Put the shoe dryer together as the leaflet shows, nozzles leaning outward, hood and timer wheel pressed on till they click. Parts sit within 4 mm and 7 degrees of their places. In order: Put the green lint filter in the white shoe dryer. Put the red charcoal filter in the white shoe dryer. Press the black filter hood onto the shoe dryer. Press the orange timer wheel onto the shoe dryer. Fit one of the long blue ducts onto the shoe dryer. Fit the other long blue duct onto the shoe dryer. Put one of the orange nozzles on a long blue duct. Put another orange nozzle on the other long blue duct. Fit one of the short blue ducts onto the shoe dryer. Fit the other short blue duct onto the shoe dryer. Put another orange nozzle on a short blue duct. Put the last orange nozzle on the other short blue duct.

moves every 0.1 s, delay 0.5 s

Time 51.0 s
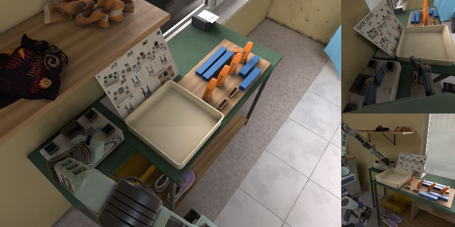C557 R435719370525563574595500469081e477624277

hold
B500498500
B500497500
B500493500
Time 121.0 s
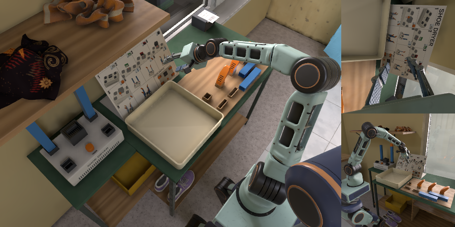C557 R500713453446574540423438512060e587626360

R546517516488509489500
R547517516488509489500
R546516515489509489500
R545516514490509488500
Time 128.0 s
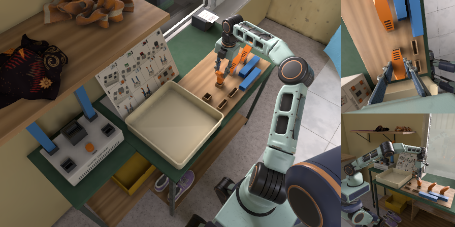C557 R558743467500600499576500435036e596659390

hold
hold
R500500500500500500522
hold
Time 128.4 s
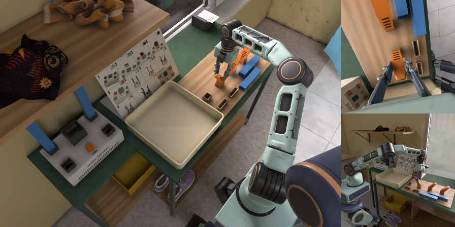C557 R558749467499600499576500435036e597661391

hold
hold
hold
hold
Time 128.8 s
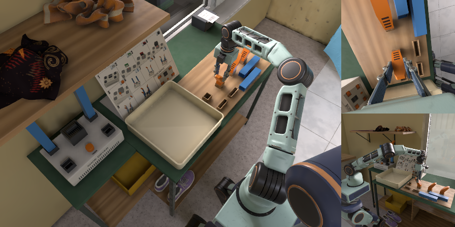C557 R558749467500600499576500435036e597662391

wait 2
R500490500
R500478500
R500469500501501500500e500489493
R501469499502502502500e505488491
R503479498505506505500e516485485
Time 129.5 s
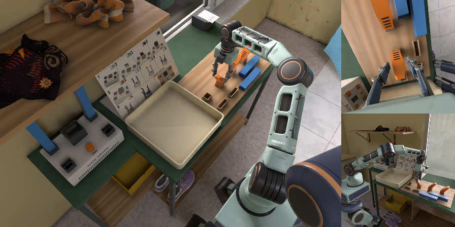C557 R558749467500600499576500435058e597662391

R503491496507510509500e525484480
R503496495508512512500
R503497494508512512500
R503498494507512512500
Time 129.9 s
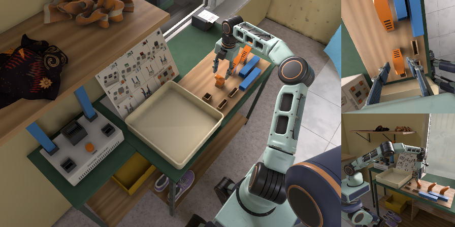C557 R558741467499600500576500435058e596658389

R503498495507511513500
R504499495507511513500
R504499495507511513500
R503500495506511514500
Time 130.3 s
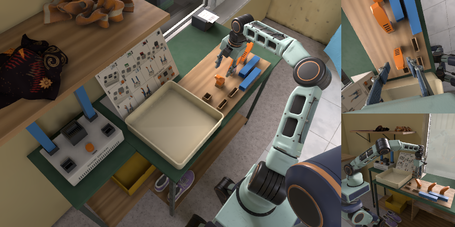C557 R560735466488599510566515426058e606652381

R503499495506510514500
R503499495506510514500
R503499495506510514500
R504500495505510515500
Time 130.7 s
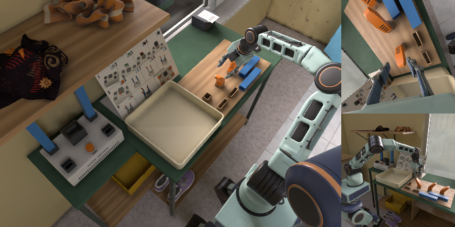C557 R561734464474593525548535419058e616647369

R503499495505509515500
R503500495505509515500
R503501495505509516500
R504504495505508516500
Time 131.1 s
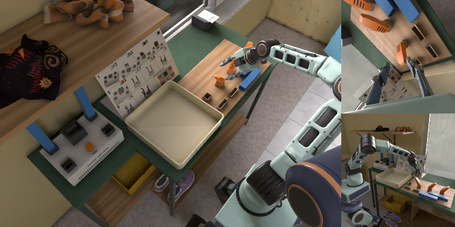C557 R562734462461583539525551418058e626646359

R504507495505508516500
R503511495504507516500
R503514495504507517500
R504516494505507517500
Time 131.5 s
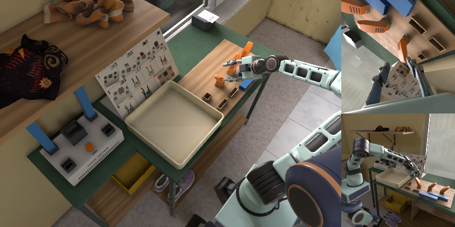C557 R564733460450570552501560420058e635649351

R504517494505506517500
R503517495504505516500
R503516496504504514489
R503514497503503511500
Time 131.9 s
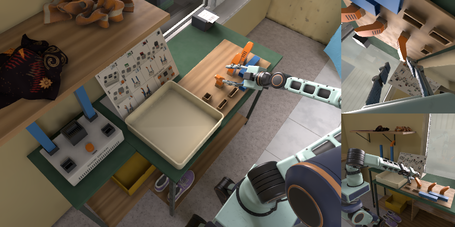C557 R566736457443552563476563426058e647662345

R502511498502502507500
R501507499
R500502500500500501500
hold
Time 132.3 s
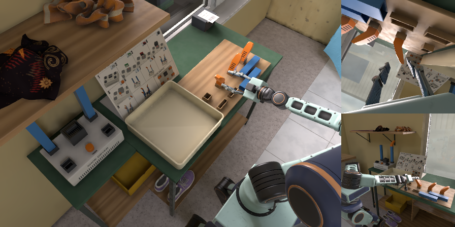C557 R567744455439533572454559434058e659690338

R500500500
hold
hold
R496504506
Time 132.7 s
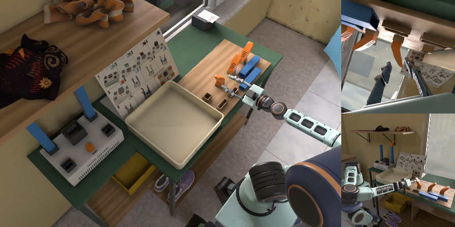C557 R568749454438523575445556438047e661709332

R491507512500499500500
R489509516
R490508516
R490508515
R490507514
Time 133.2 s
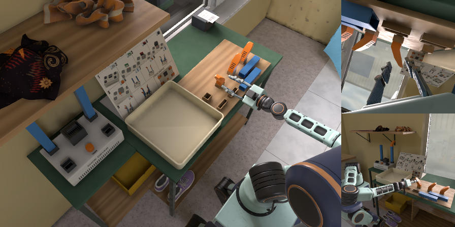C557 R568749454438523575445555437047e661709332

R492506513
R494504510
R496502506
R498501502
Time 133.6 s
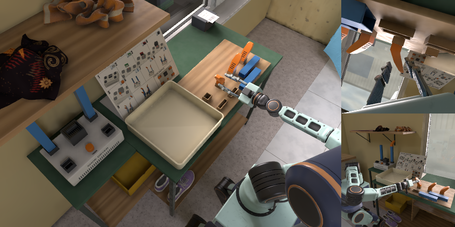C557 R564752460437523574446555437047e659712340

hold
R501500500500500500470
hold
hold
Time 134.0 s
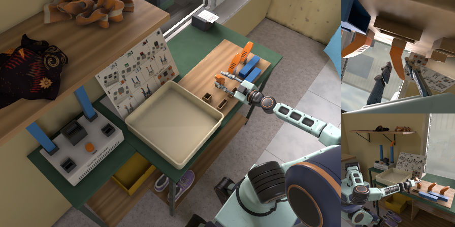C557 R560755466437523574446555437047e656714347

hold
hold
hold
hold
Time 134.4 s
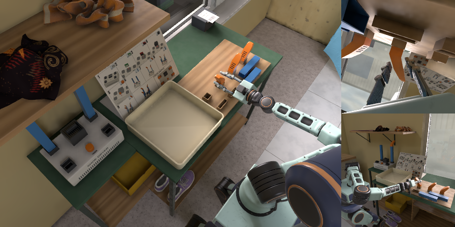C557 R560755466437523574446555437046e656714347

hold
R500489500
R499478499
R494470497
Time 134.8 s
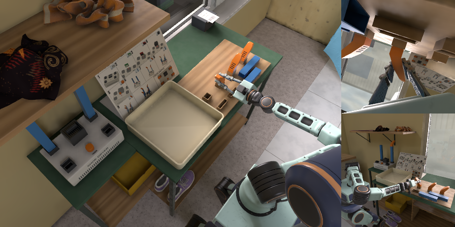C557 R560755466437523574446555437027e656714347

R486468495
R472474491499500499500
R457480487498500499500
R451485484498500498500
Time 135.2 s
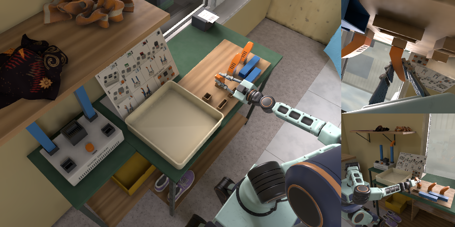C557 R560753466437523574446555437027e656712347

R450485483498500498500e469452529
R451485484e466457527
R452485484498499499500e462459524
R451484483498499498500e460461521
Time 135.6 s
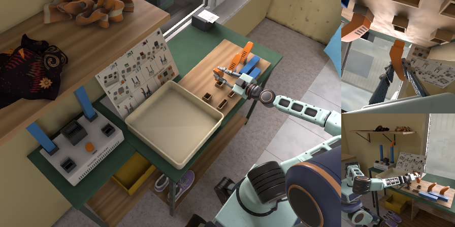C557 R554740464437524574446555436027e654694351

R452484482
R452484482499500499500
R453484481498500499500
R453483481e453469508
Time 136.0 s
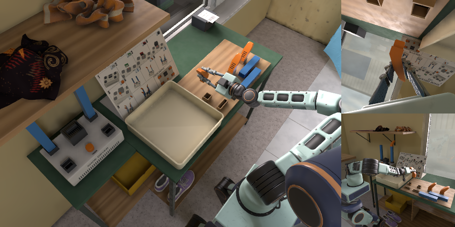C557 R532733458438527574447555435027e641672364

R453484481499500499500e455474506
R453484480499500499500e455477503
R454483479499500499500e456478499
R455482477499500499500e457479496
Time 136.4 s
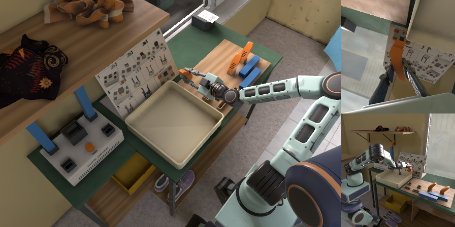C557 R511727450438530573449554434027e623656373

R455482476e458481494
R455482475e459484493
R457483475e462488493
R457482474e464490492
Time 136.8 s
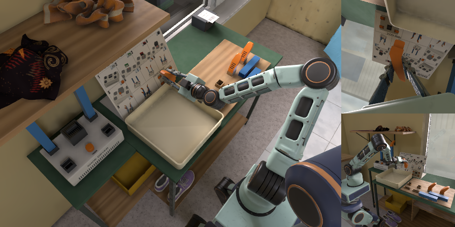C557 R490719442439533572449554432027e602644376

R457482473e465492491
R458482471e466493491
R460482470e468496492
R461481469e469498492
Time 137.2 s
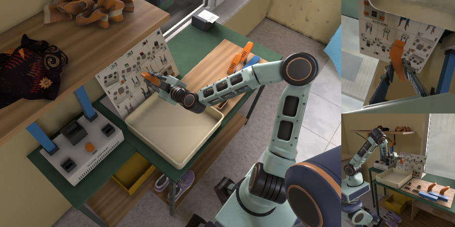C557 R470712432439534572450553432027e584636373

R462481468501500501500e469500492
R462481467e469501492
R463482466502499501500e469503492
R464481465502499501500e469504492
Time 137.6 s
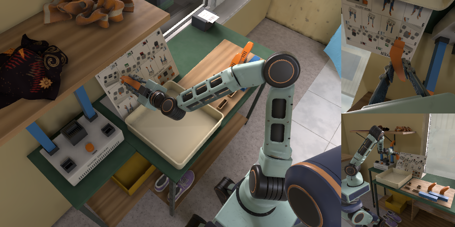C557 R451704420439534572450553432027e568632370

R464481463502499502500e468505491
R466481463502500502500e469506489
R467481461502500502500e468507487
R469481461502500502500e469507486
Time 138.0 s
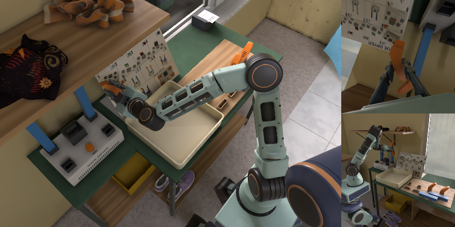C557 R434696406439533572449553432027e554631366

R468480460502499502500e468508485
R469481461502499502500e468510483
R470481461502500503500e469510480
R470481458502499503500e468511477
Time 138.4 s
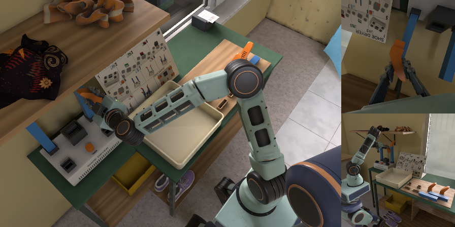C557 R419688390438530573448554434027e540634362

R470481459503499503500e469512475
R469482465503500503500e470515475
R467483471e470518475
R466488486502499502500
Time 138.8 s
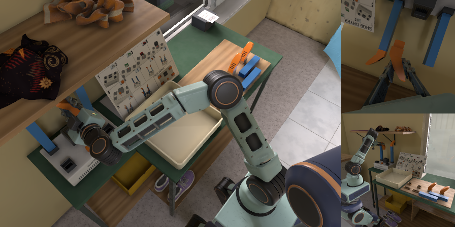C557 R405680373438527574447555435027e526637355

R466491500
R470495511
R475497515
R480499515
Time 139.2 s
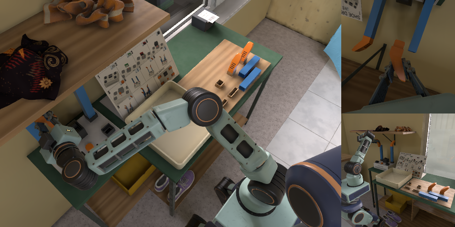C557 R391672356437522575445555437027e512643345

R485500513
R492499508
hold
hold
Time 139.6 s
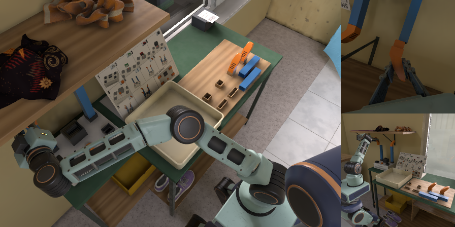C557 R377668354437521575444555438027e502651337

hold
hold
hold
hold
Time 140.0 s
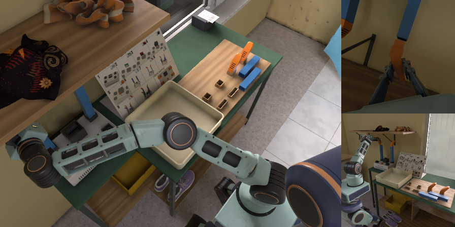C557 R371668359437520575445555438027e499656336

R496502503
R492504507
R491505508
R493506507
R496507504500500499500
R498508501
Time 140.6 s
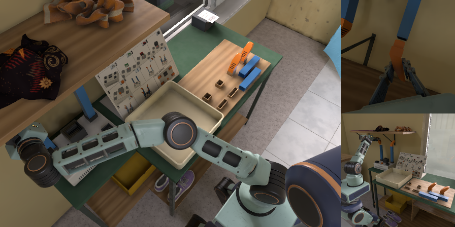C557 R371667359436520575445555438027e499656336

R499510500499500499500
R499512501499500499500
R499514501498500498500
R498518501
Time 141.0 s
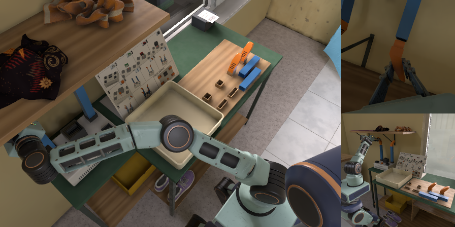C557 R368669362436520575445555438027e497659335

R498519502497500498500
R498518502497500497500
R499513501498500498500
hold
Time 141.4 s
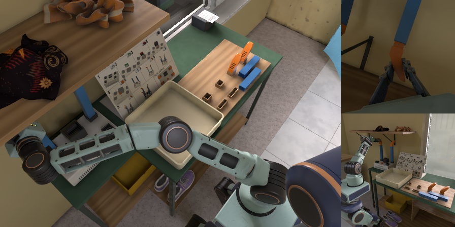C557 R367672362437521575445556438027e496660335

R498513501
hold
R498512501
R498507501
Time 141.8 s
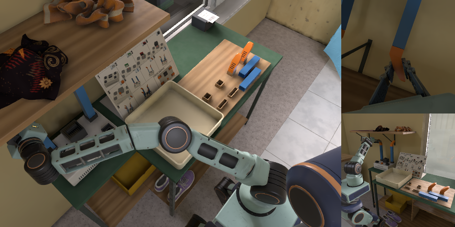C557 R367676363437523574446556437027e495661336

R498501501498500498522
R499500501
hold
hold
hold
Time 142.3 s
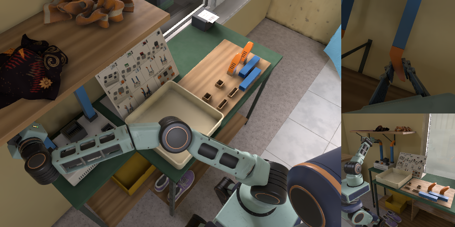C557 R367676363437523574446556437027e495661336

hold
hold
hold
R507500491e502497503
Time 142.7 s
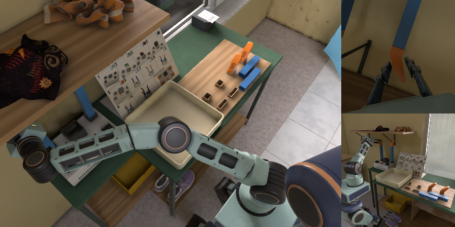C557 R367676363437525574447556436049e495661336

R515500482
R522500476
R525501476500501500500
R532506486499504500500
R540510498497506500500
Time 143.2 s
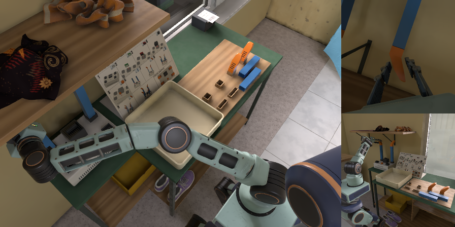C557 R367676363437525574447555436049e495661336

R543514515495509500500e517486518
R542517528495511500500e517490521
R541520535495511500500e518490521
R542519535495512501500e519491520
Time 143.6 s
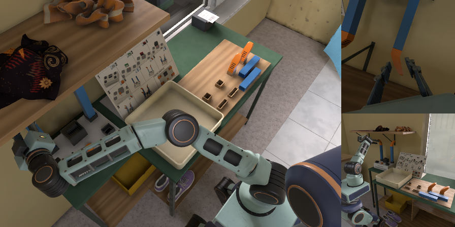C557 R377677353437525574446555436049e500655337

R543519533494512501500e518492519
R543520533494512501500e519492519
R544519534495512502500e519493518
R544519533495512502505e520494517
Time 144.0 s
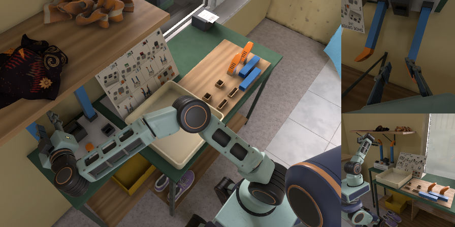C557 R395683360447529580438551440049e507648344

R544518532495512501500e520494516
R543518532495512502500e520495515
R544518532495512502500e521495514
R545519531495512502500e522495514
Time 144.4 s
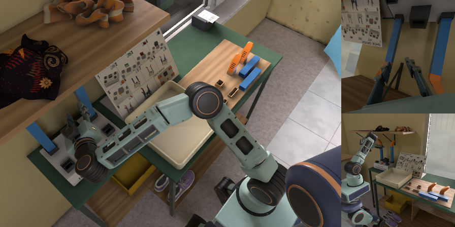C557 R413691374459534585428545447049e516644353

R545518530495512502500e522496514
R544518529496512502500e522496513
R545518528496511503500e522497511
R545518527496511503500e523497511
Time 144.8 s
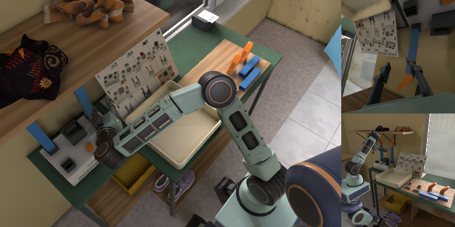C557 R432699388472539588418539457054e525641360

R546518528496512503500e523498511
R546518528496512503500e523498510
R546517526496511503500e524498509
R547517526497511503500e525498508
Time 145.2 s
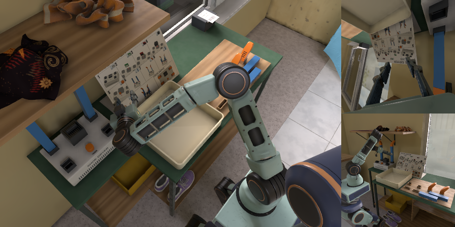C557 R452707401486544589411533469054e536639366

R547517525497511503500e524499507
R548517525497512503500e525500507
R548517524497512503500e525501507
R548517524497511503500e525501506
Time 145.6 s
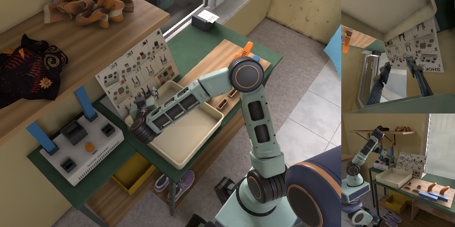C557 R472715412498548588405527483054e546638371

R547517523497511503500e525501505
R549517523497512504500e526502505
R548518522497511504500e526503504
R549517522498511503500e526503504
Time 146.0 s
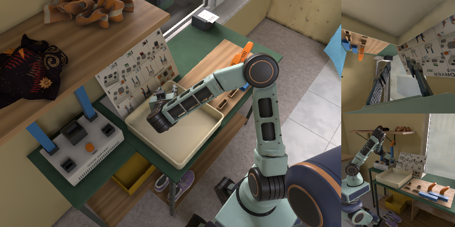C557 R493722423510552585402521498054e558637374

R548516521498511504500e525504503
R548516520498511504500e526504502
R550516520498511504500e526505502
R549517521498511504500e525506502
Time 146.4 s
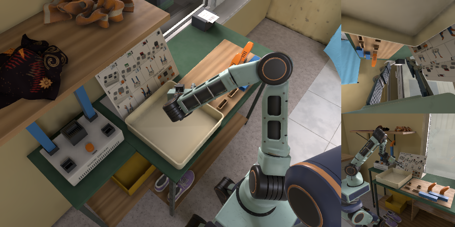C557 R514729433521557580402516514054e569637376

R548516521498511504500e524508502
R549516520499511504500e525509502
R549516518499511504500e524509502
R549516519499511504500e523509501
